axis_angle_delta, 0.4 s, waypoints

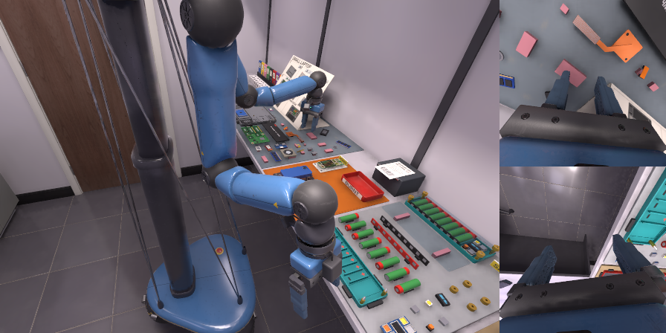R 241 -532 88, 12 -23 -97, 89 46 0, 94. L 553 249 49, 0 1 -100, -60 80 1, 42. Base. Camera 33 -763 602, 18 79 -59, 98 -21 3

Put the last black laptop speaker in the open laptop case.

right position: 0.0 0.0 0.0
left position: 6.1 -1.9 0.0; rotation: -0.05 -0.04 1.00 9.3
base: 0.0 0.0 0.0
